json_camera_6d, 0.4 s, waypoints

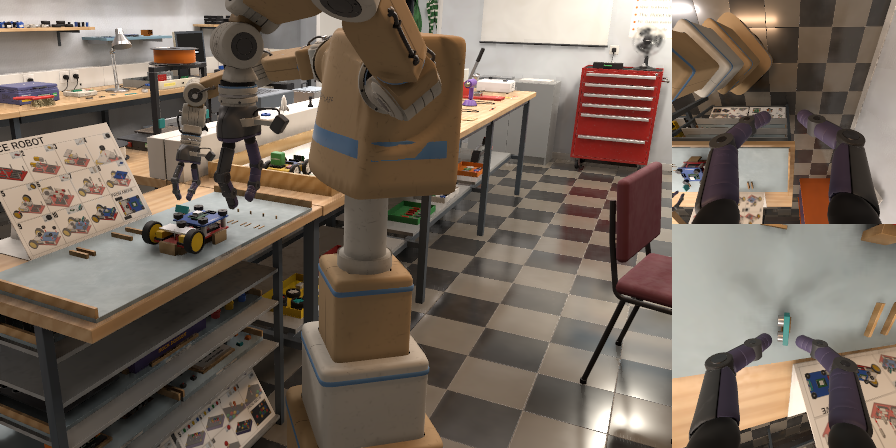R -447 -85 1875, -14 99 6, -43 -1 -90, 27, tips 0 -22 146, 0 22 146. L -153 -46 1030, -2 95 32, -42 28 -86, 31, tips 0 24 146, 0 -23 147. Base. Camera 588, 2 -95 -32
{"right": {"position": [-0.447, -0.085, 1.875], "rotation": [0.893, 0.148, -0.425, -0.429, -0.005, -0.903], "gripper": 0.027, "thumb": [0.000, -0.022, 0.146], "index": [0.000, 0.022, 0.146]}, "left": {"position": [-0.153, -0.046, 1.030], "rotation": [0.906, 0.150, -0.395, -0.422, 0.285, -0.861], "gripper": 0.031, "thumb": [0.000, 0.024, 0.146], "index": [0.000, -0.023, 0.147]}, "base": [0.000, 0.000, 0.000]}

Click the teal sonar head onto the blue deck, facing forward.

{"right": {"position": [-0.451, -0.050, 1.878], "rotation": [0.889, 0.150, -0.432, -0.432, -0.036, -0.901], "gripper": 0.028, "thumb": [0.000, -0.023, 0.146], "index": [0.000, 0.022, 0.146]}, "left": {"position": [-0.154, -0.045, 1.030], "rotation": [0.907, 0.150, -0.395, -0.422, 0.285, -0.861], "gripper": 0.031, "thumb": [0.000, 0.024, 0.146], "index": [0.000, -0.024, 0.147]}, "base": [0.000, 0.000, -0.001]}
